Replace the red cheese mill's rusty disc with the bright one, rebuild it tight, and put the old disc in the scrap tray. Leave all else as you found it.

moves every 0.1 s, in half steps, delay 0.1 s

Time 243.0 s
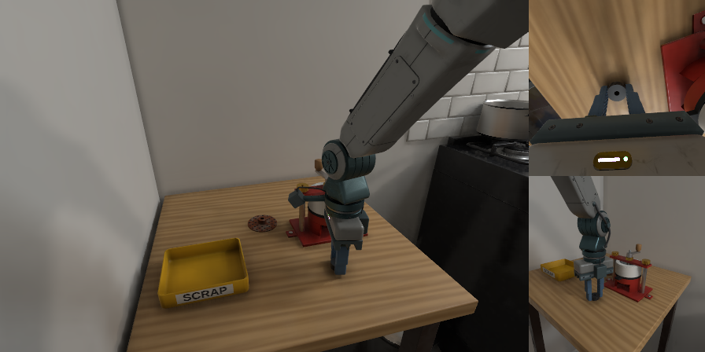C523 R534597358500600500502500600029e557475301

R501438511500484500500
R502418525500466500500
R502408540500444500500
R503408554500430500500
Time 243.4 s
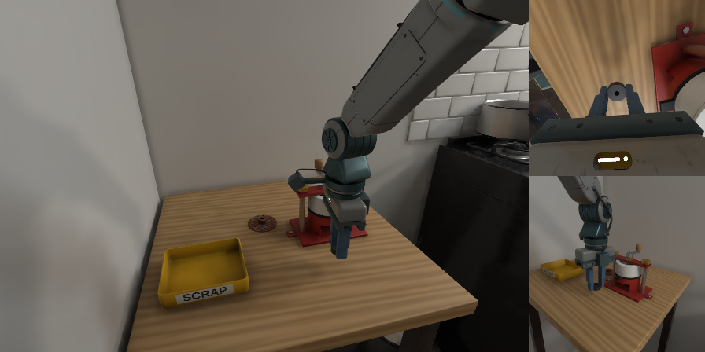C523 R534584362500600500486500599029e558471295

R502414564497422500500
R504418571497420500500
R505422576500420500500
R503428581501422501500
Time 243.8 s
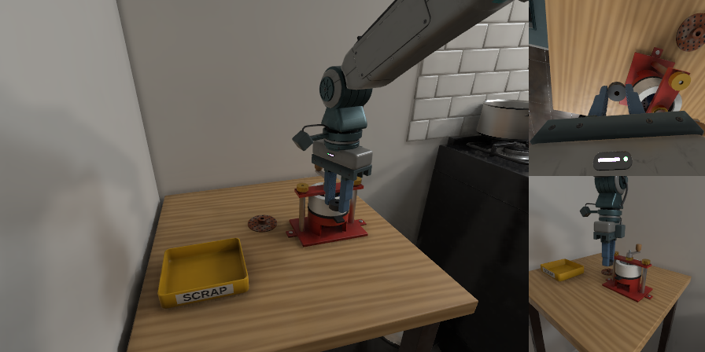C523 R535566375500600499436501577029e562474299

R502442582500422500500
R503460578500424500500
R502488558500434500500
R502510534500450500500
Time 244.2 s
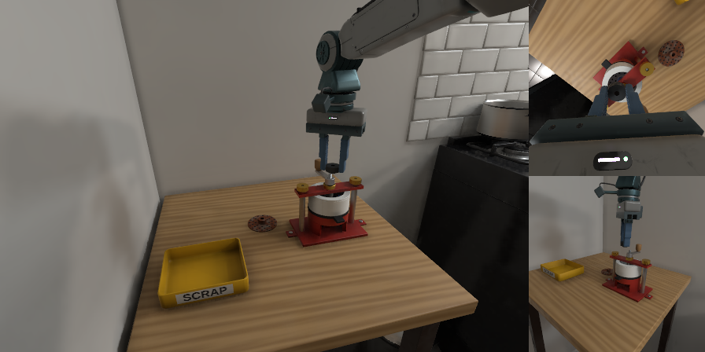C523 R535555390500600499406500533029e565483310

R499516513500472500500
hold
hold
R500500500
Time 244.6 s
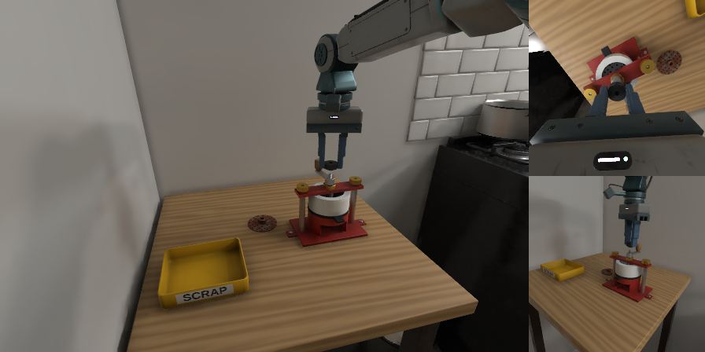C523 R535557393500600499401500516029e566485312

hold
R500506500
R500512500
R501518499
R501518499
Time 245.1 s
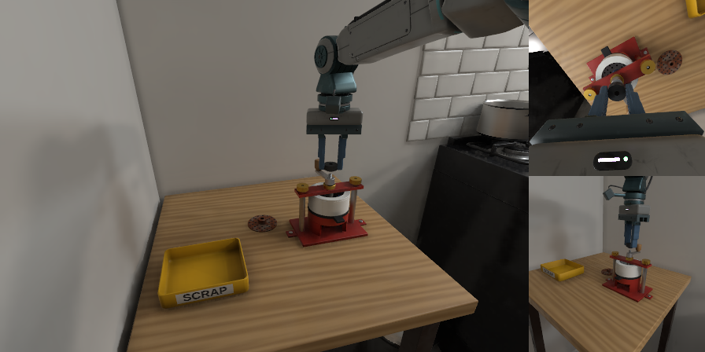C523 R535559393500600499401500516029e566486312

R500512500
hold
hold
hold
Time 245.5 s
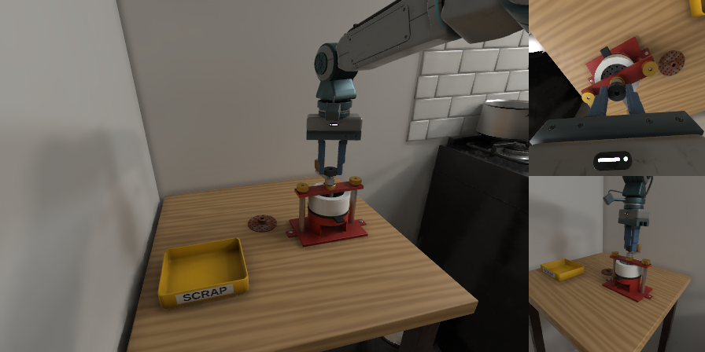C523 R535561393500600499401500516029e566486312

R500504500
R500506500501506501500
R500506500503542500500
R500502500501584499500
R500504500501610499500e477488496
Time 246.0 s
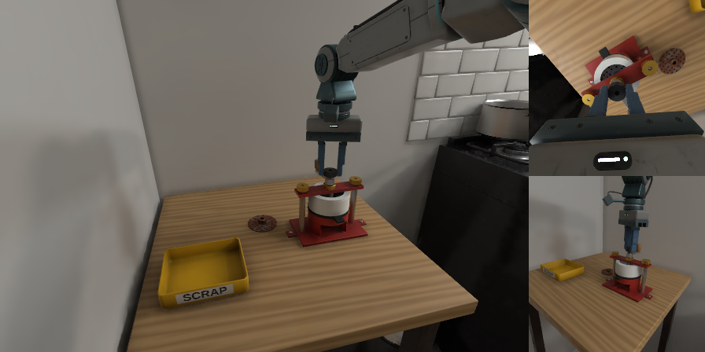C523 R535562393500600500406500534029e564485312

R500504500501618499500
R500504500501620499500
R500504500501622499500
R500502500501622499500
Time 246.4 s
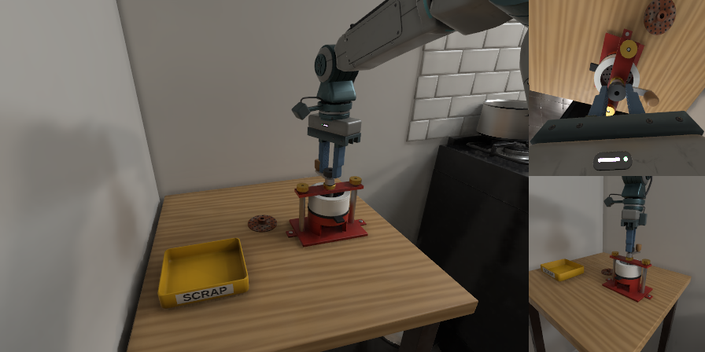C523 R535562393499600500462500592029e559482311

R500502500499622499500
R500502500499622499500
R500502500501622499500
R500502500501620499500
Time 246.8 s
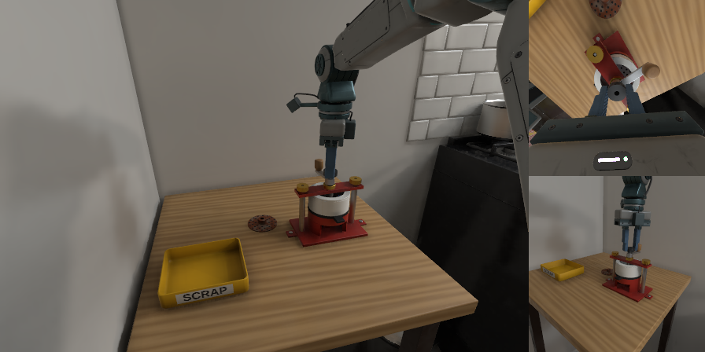C523 R535562393499600500546500589029e553480310

R500502500499620499500
R500502500499622499500
R501500501499622499500
R503500500500622500500
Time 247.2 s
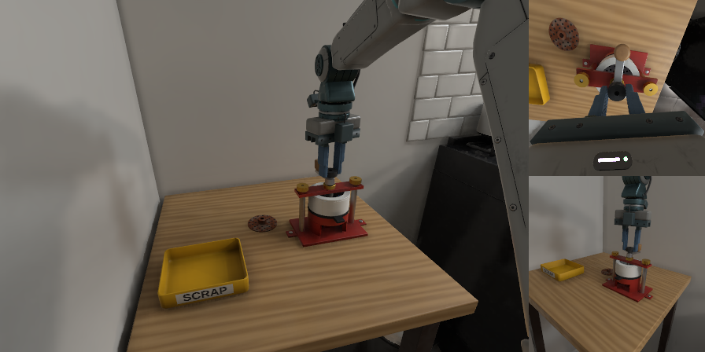C523 R535562393499600500597500524029e547479309

R503500500501622499500e480498498
R503500500500622497500
R501500499500620497500
R501502499500620497500
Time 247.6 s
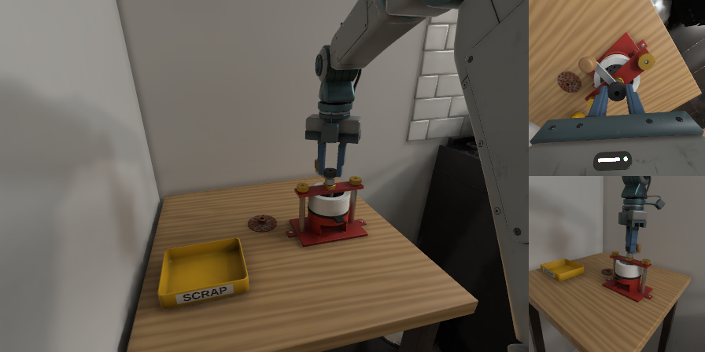C523 R535562393499600500581501442029e542479309

R501502499500622497500
R501502499500622497500
R501502499500622497500
R501502499500622497500
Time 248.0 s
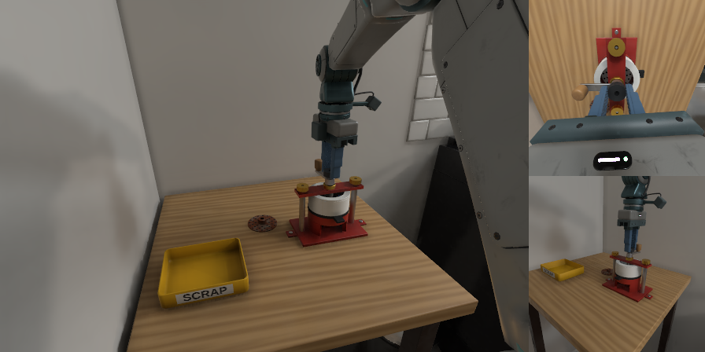C523 R535562393500600500509500400029e536479309

R501502499499620499500
R501502499499616499500
R500500500500606497500
R500500500500568497500
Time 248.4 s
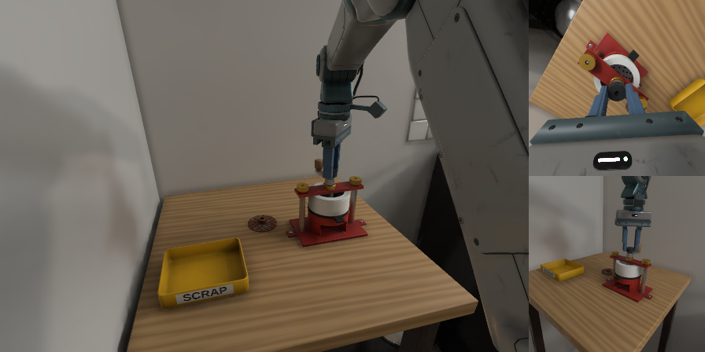C523 R535562393500600500433500426029e531480309

R500500500500526500510
R500500500500504500500
hold
R500500500
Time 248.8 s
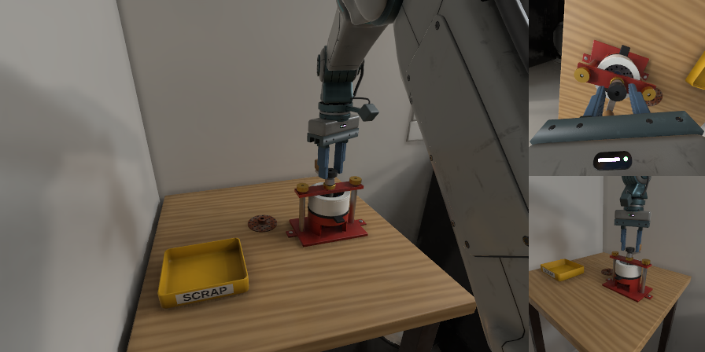C523 R536562393500600500419500442039e530480309

R500500500500492500500
R500500500500456500500
R500500500500416500500
R503500500500392500500
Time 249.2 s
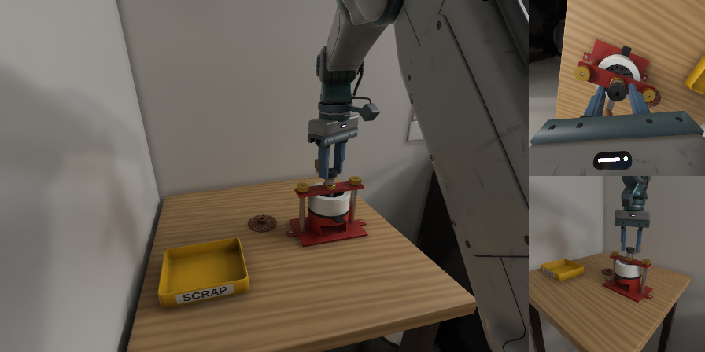C523 R535562393500600500432500427039e532479309

R503500500500382500500e534496501
R500500500500380500500
R500498500499378501500
R499498501499378501500
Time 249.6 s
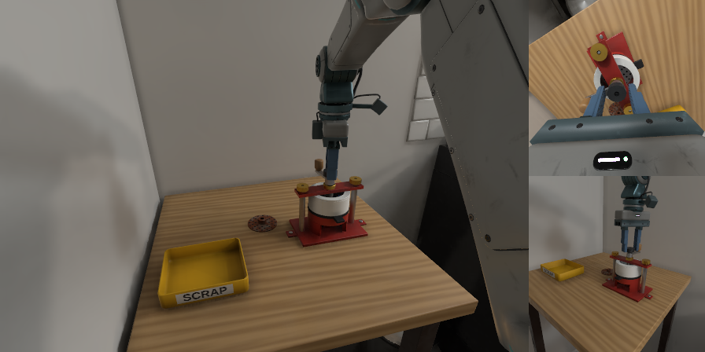C523 R536562393500600500519500402039e538479309

R500500500500378500500
R500500500500380500500
R499500499500380500500
R500500500499380501500
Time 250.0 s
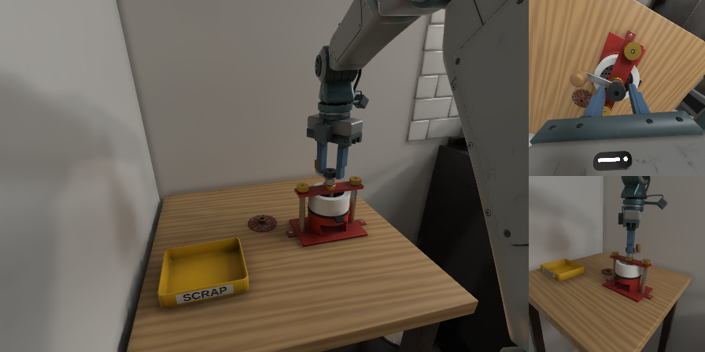C523 R535562393500600500581500441039e543479309

R500500500499378501500
R500500500500378500500
R500500500500378500500
R499500499500378500500
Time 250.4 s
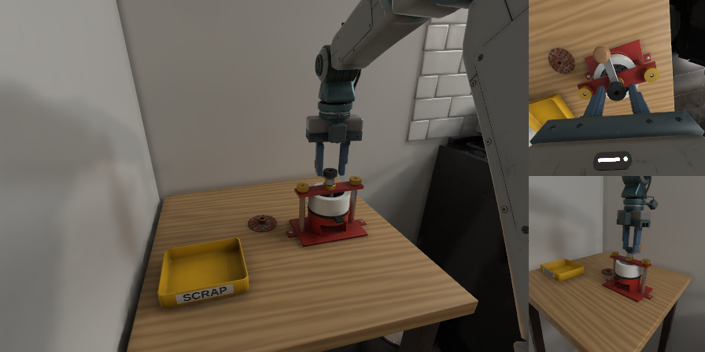C523 R535562393500600500594500533039e548479309

R500500500500380500500e533506505
R500502500500380500500
R500500500500380500500
R500500500500378500500
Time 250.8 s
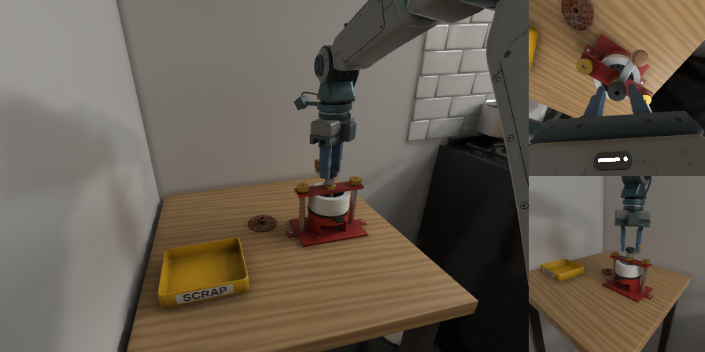C523 R535562393500600500547500588039e554481310

R499500499500378500500
R500500500499378501500
R500500500499378499500
R500500500500380500500
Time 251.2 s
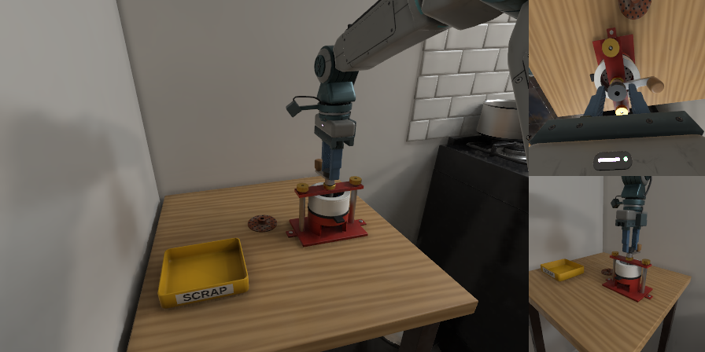C523 R535562393500600500463500593039e560483311

R500500500500380500500
R500500500499384501500e536518508
R500500500499394501500
R500500500500434500500
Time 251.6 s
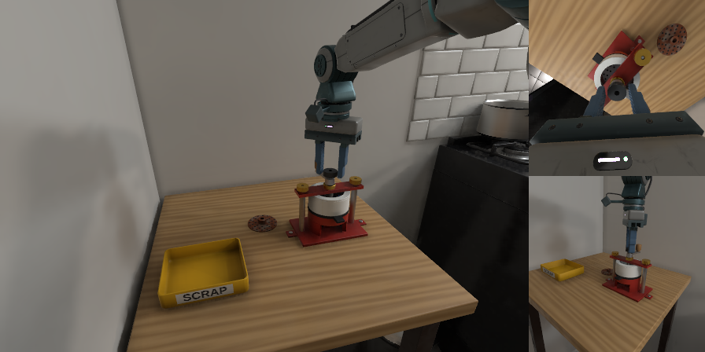C523 R535562393500600500406500535039e566486312

R500500500500474500500
R499500499
hold
R501500499500500500482
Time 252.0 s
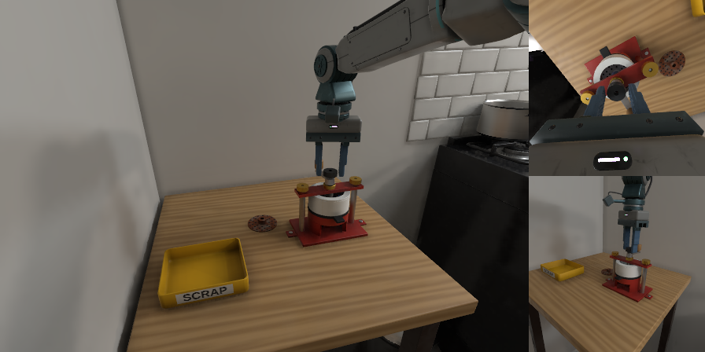C523 R535562393500600500401500516039e567486313

hold
hold
hold
R500500500500508500500
R500500500500544500500
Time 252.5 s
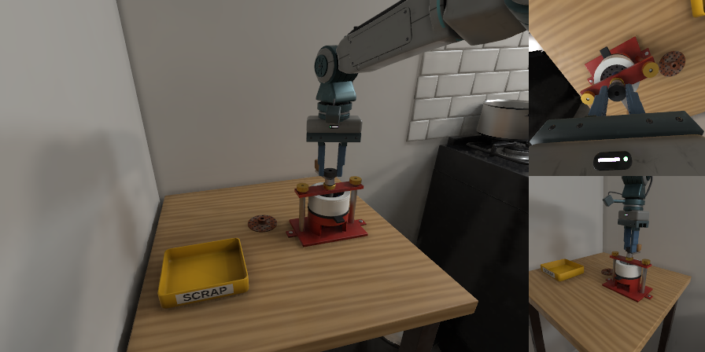C523 R535562393500600500401500516029e567486312

R500500500500584500500
R500500500501610499500
R500500500501618499500
R500500500501620499500
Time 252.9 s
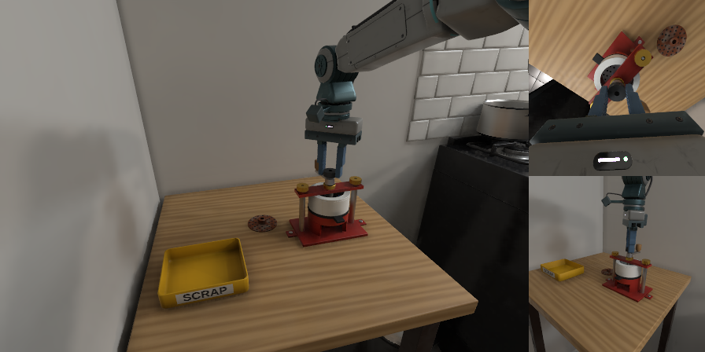C523 R535562393500600500427500569029e562483311

R500500500501620499500
R500500500501622499500
R500500500500622497500
R501500499499622499500
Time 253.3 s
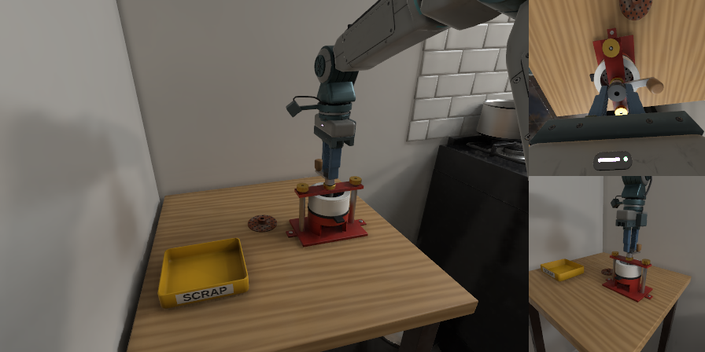C523 R535562393500600500515500599029e555481310

R501500499500620500500
R501500499500620497500e479496497
R501500499499622499500
R501500499500622500500
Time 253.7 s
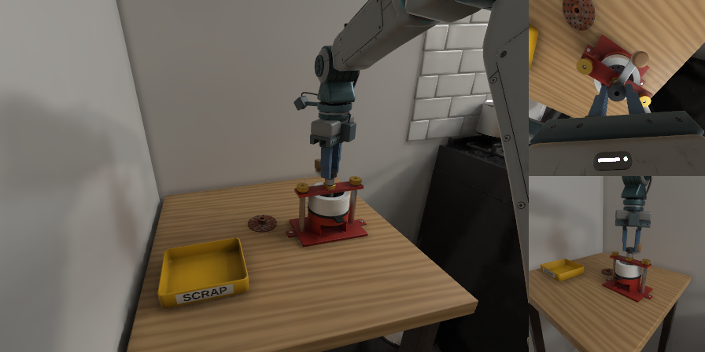C523 R535562393500600500578500562029e551480310

R501500499500622497500
R501500499499622499500
R501500499500622500500
R501500499499620499500
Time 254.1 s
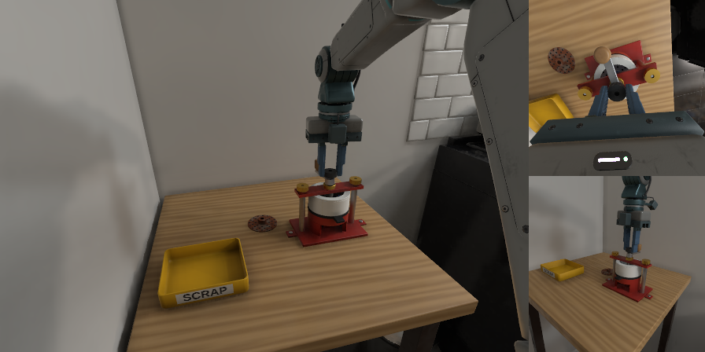C523 R535562393499600500598501481029e545479309

R501500499499620499500
R501500499500622497500
R501500499499622499500
R501500499499622499500
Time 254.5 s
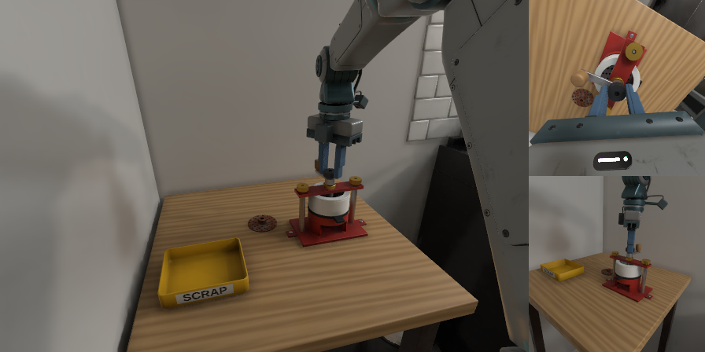C523 R535562393499600500540500408029e539479309

R501500499500622497500
R501500499499622499500
R500500497499620499500
R499500499499616499500
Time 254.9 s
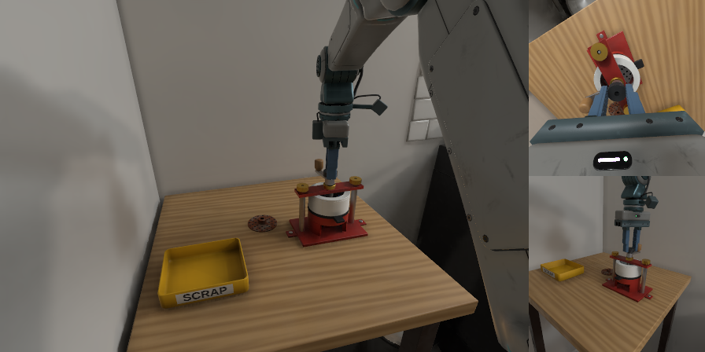C523 R535562393499600500467500406029e533479308

R499500499499604499500e482502500
R500500500499566499500
R500500500499528499510
hold
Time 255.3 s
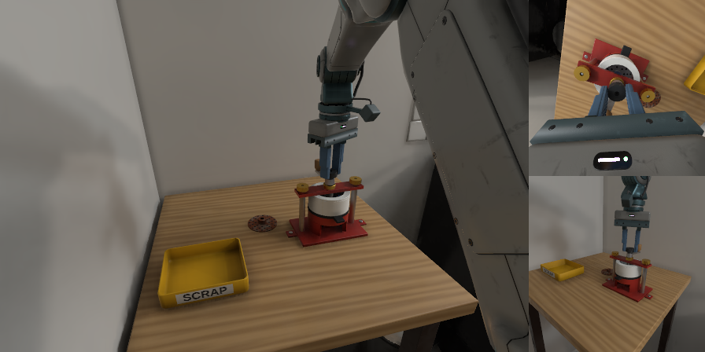C523 R535562393500600500419500441031e531479309

hold
hold
R501500499500492500500
R501500499500456500500
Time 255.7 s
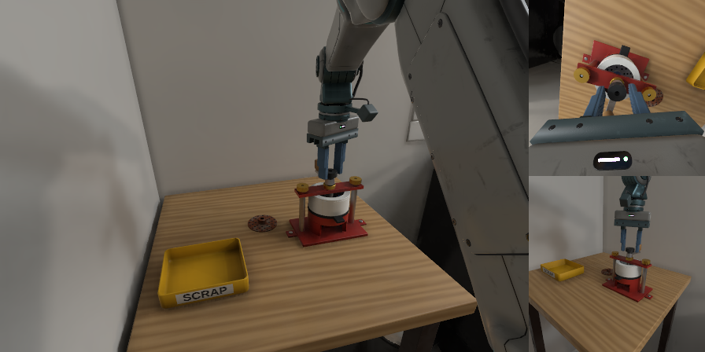C523 R535562393500600500419500441039e531480309

R500500500500416500500
R501500501500390500500
R500500500499382501500
R500498500499380501500
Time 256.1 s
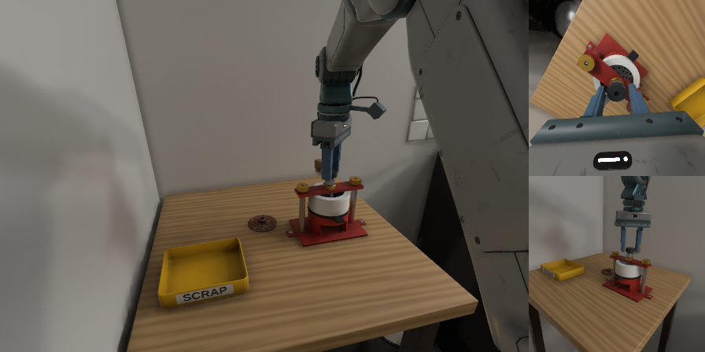C523 R536563393500600500466500406039e535479309

R500498500499378501500
R500500500500378500500
R500500500500378500500
R500500500500380500500
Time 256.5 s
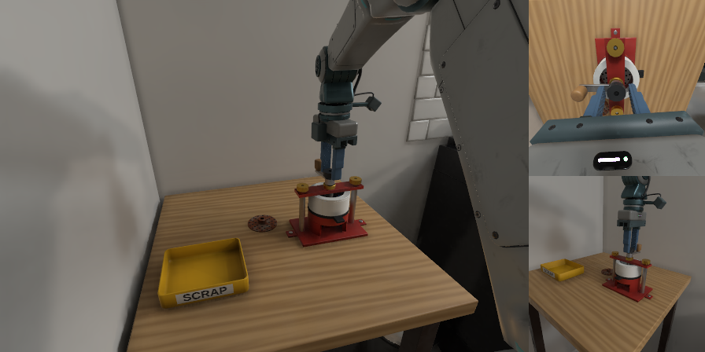C523 R536562393500600500549500413039e540479309

R500498500499380501500
R500500500499378501500
R500500500499378501500
R500502500500380500500e533504502
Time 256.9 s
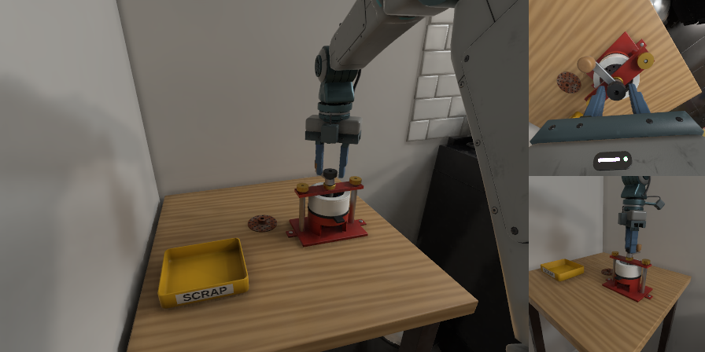C523 R535562393500600500598500480039e545479309

R500500500500380500500
R500500500500378500500
R500500500499378501500
R499500499499378501500
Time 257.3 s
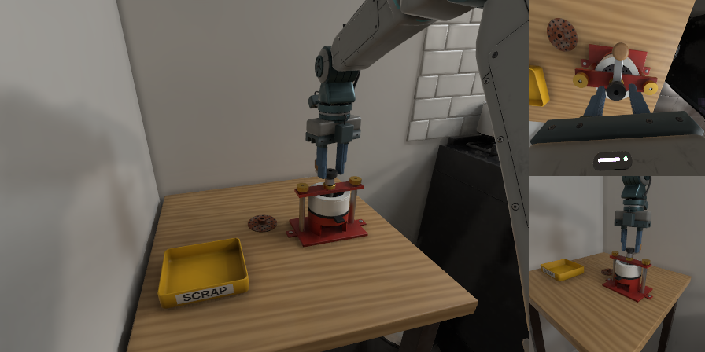C523 R535562393500600500572500569039e552480310

R500500500500380500500
R499500499500380500500
R500502500500378500500
R501502501500378500500
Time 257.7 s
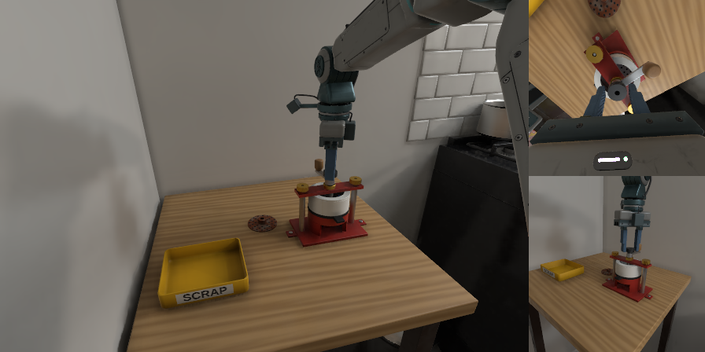C523 R535562393500600500506500600039e557481310

R500500500500378500500
R499498499499380501500e536516508
R500500500499380501500
R501500501500384500500
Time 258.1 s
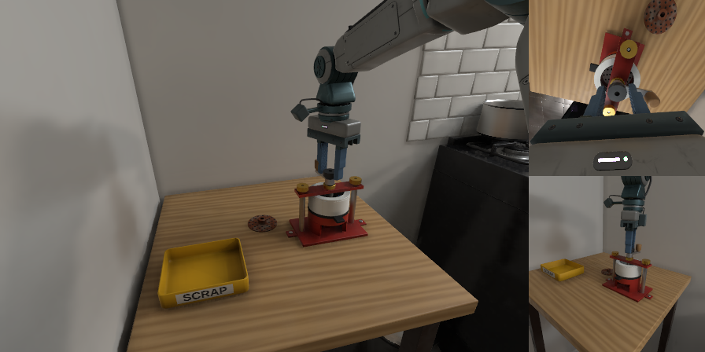C523 R535562393500600500428500570039e564484312

R500500500500394500500
R499498499500432500500
hold
hold
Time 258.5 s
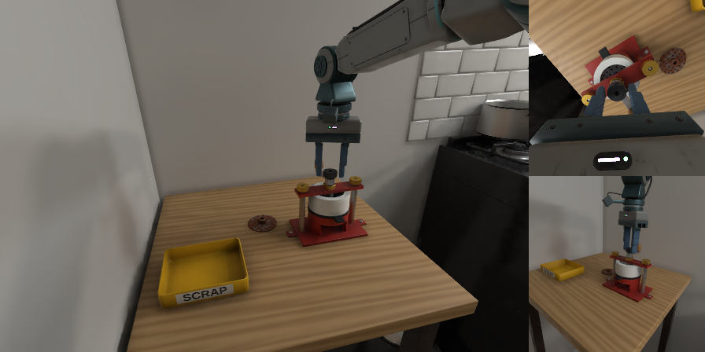C523 R536562393500600500401500516039e567486312

hold
R500500500500500500482
hold
hold
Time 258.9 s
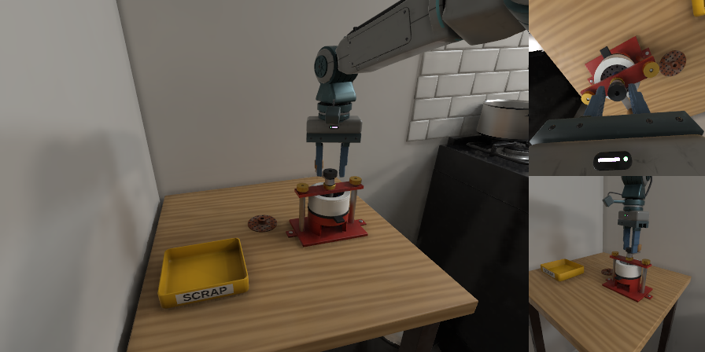C523 R535562393500600500401500516029e567486312

R500500500
R500500500500508500500
R500500500500544500500
R500500500500584500500
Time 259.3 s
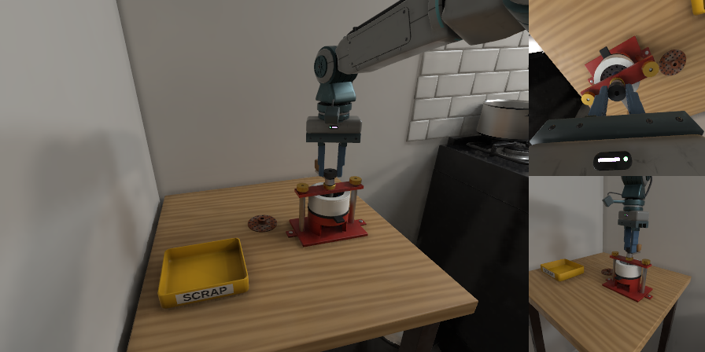C523 R535562393500600500404500527029e566486312

R500502500500610500500
R500502500500618500500
R500502500500620500500
R500502500501620499500
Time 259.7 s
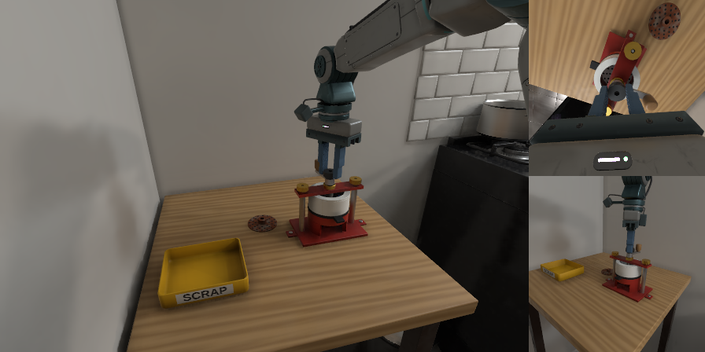C523 R535562393500600500453500588029e560483311

R501502499501622499500
R501502499501622499500e477492496
R501502499501622499500
R501502499501622499500
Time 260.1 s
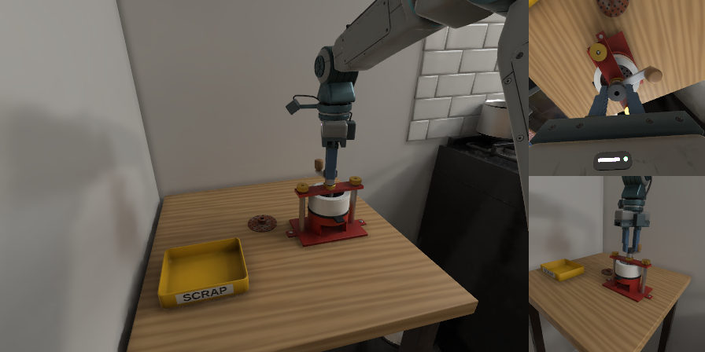C523 R535562393499600500536500593029e555481310

R501502499500620497500
R501500499500620497500
R501500499500622497500
R501500499500622497500
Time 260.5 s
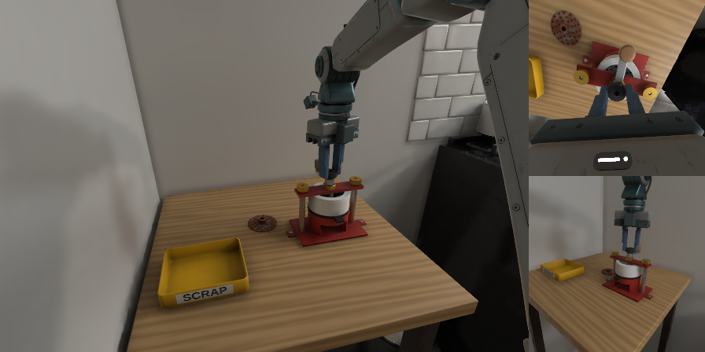C523 R535562393499600500594501534029e549480309

R501500499500622497500
R501500499500620497500
R501500499499620499500
R501500499499622499500
